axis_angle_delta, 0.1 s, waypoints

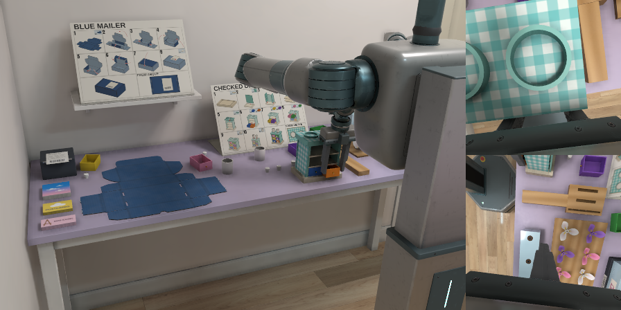R 569 -325 218, 0 0 -100, 100 -2 0, 0. L 456 -38 51, 11 0 -99, 0 -100 0, 63. Base. Camera -877 820 762, 87 -30 -39, -33 -95 1

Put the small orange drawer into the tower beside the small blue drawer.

right position: 0.0 0.0 0.0; rotation: 0.26 0.02 0.96 0.4
left position: -0.1 0.0 0.1; rotation: 0.13 0.04 -0.99 0.5; gripper: 6.4
base: 0.0 -0.1 0.0
